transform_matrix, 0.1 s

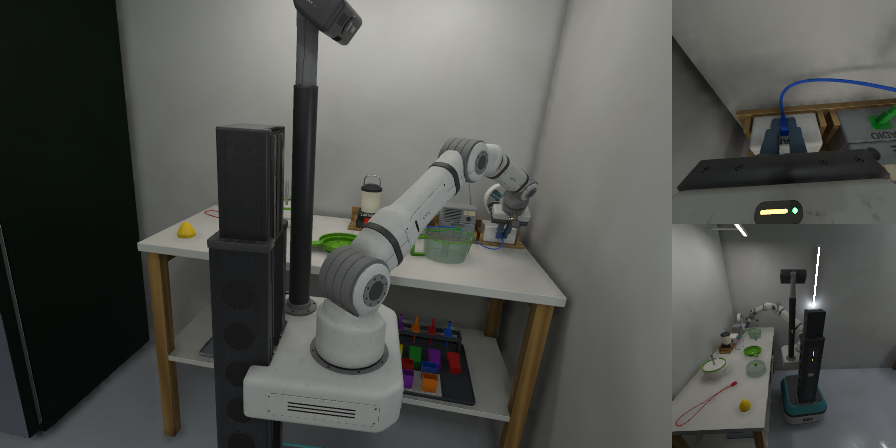R 546 619 54, 5 51 -86, -100 8 0, 11. Base. Camera 74 -702 452, -8 95 -30, 99 10 6
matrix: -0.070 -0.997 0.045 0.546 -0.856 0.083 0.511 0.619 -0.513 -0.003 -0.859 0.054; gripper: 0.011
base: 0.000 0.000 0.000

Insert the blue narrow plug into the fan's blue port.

matrix: -0.071 -0.997 0.042 0.545 -0.858 0.082 0.507 0.619 -0.508 0.000 -0.861 0.054; gripper: 0.027
